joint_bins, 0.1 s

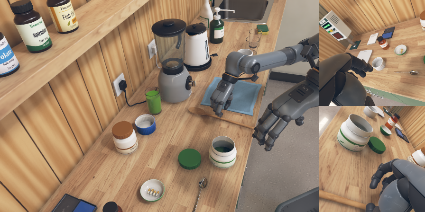R joints -18 41 8 121 52 -66 -14, 451 -382 960, 0 0 -100, 92 39 0, 15, tips 17 25 107, 26 68 109, 6 44 75, -13 40 67. L joints 101 52 -75 103 -106 81 -105, 524 -14 1235, 0 0 -100, -100 0 0, 96, tips 17 13 122, 29 -106 123, 6 -107 125, -18 -107 121. Torso joints 783. Camera 905 314 1721, -19 -74 -65, -93 34 -11

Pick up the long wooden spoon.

128 128 127 127 127 129 127 40 128 128 128 128 128 128 128 128 128 128 128 128 128 128 128 128 128 128 128 255 128 128 128 128 128 128 128 128 128 128 128 128 128
